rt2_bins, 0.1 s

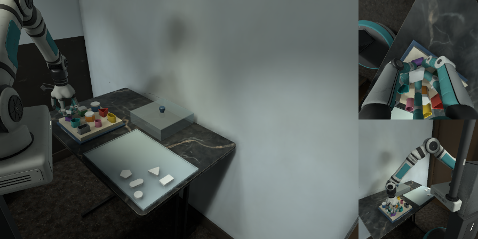R 208 550 826, -1 1 -100, 100 8 -1, 28, tips 0 -19 146, 25 -9 146, 11 16 146, -16 22 146, -26 -9 146. Base. Camera 255 -662 1455, 37 77 -51, 91 -41 4

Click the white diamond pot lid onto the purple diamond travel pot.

0 128 128 126 128 128 128 234 128 128 128 128 128 128 128 128 128 128 128 128 128 128 128 128 128 128
